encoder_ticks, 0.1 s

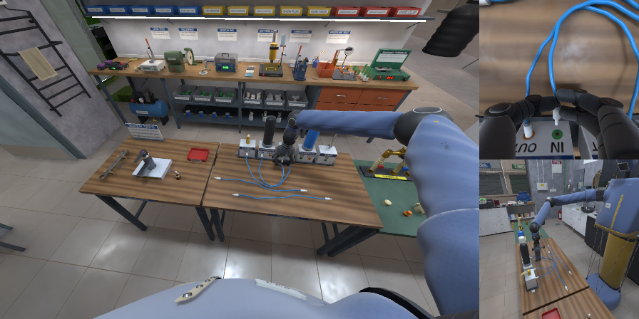R joints 82 35 -107 82 -66 -6 57, 850 -248 46, 5 0 -100, 16 99 1, 0, tips 0 -15 159, 15 4 160, -15 11 160. Torso joints 843. Base. Camera 138 -3 857, 67 3 -74, 4 -100 0
2983,2441,829,2980,1302,1981,2693,0,0,-15,159,15,4,160,-15,11,160,843,0,0,2048

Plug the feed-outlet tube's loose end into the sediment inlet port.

2983,2438,829,2971,1303,1983,2688,0,0,8,143,15,-14,148,-15,-9,148,843,0,0,2048
